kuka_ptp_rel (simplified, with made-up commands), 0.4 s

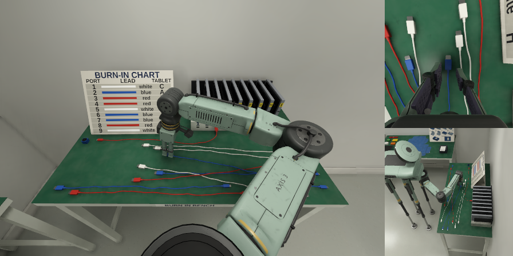R joints 52 95 -84 121 98 -85 -8, 642 98 844, 3 13 -99, 98 -21 0, 30. Torso joints 617. Base. Head 0 43. Camera 238 0 1352, 73 0 -69, 0 -100 0

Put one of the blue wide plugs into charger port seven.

PTP_REL {A1 0.01, A2 -1.40, A3 -1.99, A4 0.56, A5 -2.26, A6 1.03, A7 0.33}
GRIP(22.9)
